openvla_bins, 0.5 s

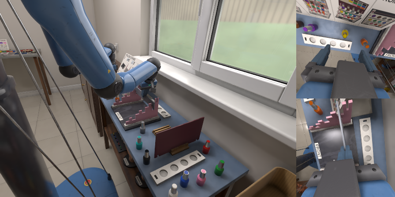R -25 -25 923, -22 64 74, 88 -19 43, 4. L -263 -131 1102, -3 89 46, 47 42 -78, 94. Base. Camera 535, 3 -89 -46

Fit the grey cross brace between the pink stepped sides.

128 133 130 128 128 128 0 128 128 128 128 128 128 255 128 128 128
